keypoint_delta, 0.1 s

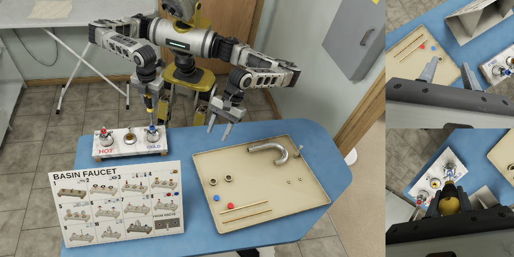R -132 754 764, 0 100 0, 93 0 -38, 32. L 122 744 608, -28 88 -39, -81 0 58, 50. Base. Camera 1040, 4 76 64, 100 -5 0

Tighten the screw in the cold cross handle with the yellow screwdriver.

R499504501519500511480500488 L500500499500500501500500501 B500500500
